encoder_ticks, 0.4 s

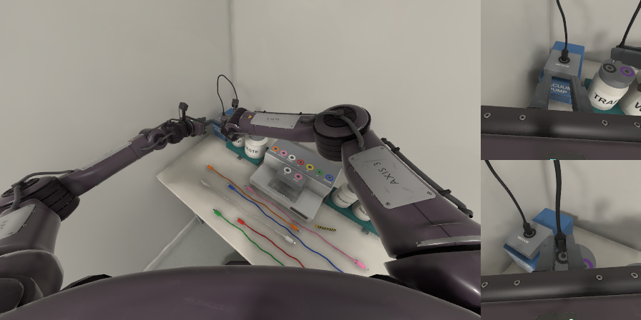R joints 88 -1 -117 56 -31 -45 142, 764 22 190, 91 -5 -42, -6 -100 0, 14. L joints 56 45 -71 78 -10 -7 69, 744 160 187, 81 -44 -38, -48 -88 0, 26. Torso joints 821. Base. Head 0 52. Camera 133 2 673, 61 0 -79, 0 -100 0
3048,2039,719,2690,1690,1539,3667,14,2690,2555,1245,2938,1929,1966,2838,26,821,0,0,2048,2048,2639

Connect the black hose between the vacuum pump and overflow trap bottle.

3017,2025,681,2667,1753,1514,3658,8,2690,2554,1245,2937,1929,1967,2838,26,821,0,0,2048,2048,2639
